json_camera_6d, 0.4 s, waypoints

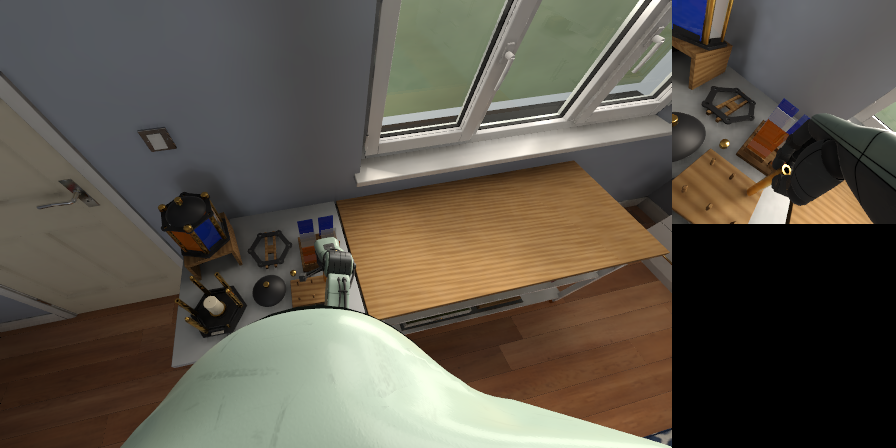R -41 142 974, 0 57 82, -22 -80 55, 7, tips 20 41 148, 31 66 150, 8 69 150, -13 48 75. Base. Camera 1787, 0 -57 -82
{"arm": {"position": [-0.041, 0.142, 0.974], "rotation": [-0.976, 0.178, -0.125, -0.218, -0.804, 0.553], "gripper": 0.007, "thumb": [0.020, 0.041, 0.148], "index": [0.031, 0.066, 0.150], "middle": [0.008, 0.069, 0.150], "ring": [-0.013, 0.048, 0.075]}, "base": [0.000, 0.000, 0.000]}

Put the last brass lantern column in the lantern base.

{"arm": {"position": [-0.067, 0.135, 0.940], "rotation": [-0.976, 0.178, -0.125, -0.218, -0.804, 0.553], "gripper": 0.000, "thumb": [0.021, 0.053, 0.144], "index": [0.030, 0.060, 0.149], "middle": [0.007, 0.063, 0.147], "ring": [-0.013, 0.049, 0.070]}, "base": [0.000, 0.000, 0.000]}
